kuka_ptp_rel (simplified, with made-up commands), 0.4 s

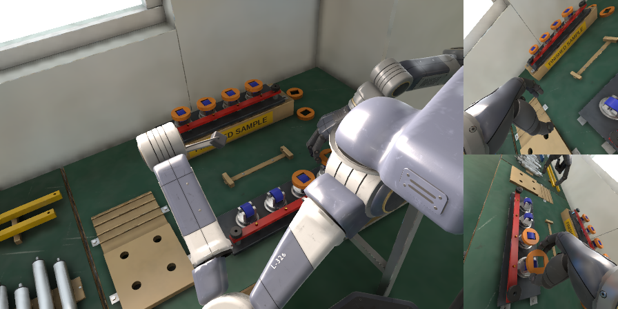R joints 32 65 -90 123 51 -71 29, 334 27 99, 0 0 -100, 50 87 0, 51, tips 15 13 124, 24 79 125, 6 79 125, -10 42 56, -22 42 51. L joints 92 65 -68 105 77 -80 -11, 423 400 153, 0 0 -100, -96 27 0, 66, tips 15 -6 125, 24 -87 126, 6 -88 125, -10 -40 66, -22 -39 60. Torso joints 586. Base. Camera -158 553 760, 66 -33 -68, -51 -86 -8

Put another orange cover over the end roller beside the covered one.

R: PTP_REL {A1 0.09, A2 -0.48, A3 -0.66, A4 -0.10, A5 -0.75, A6 0.31, A7 0.03}
R: GRIP(36.2)
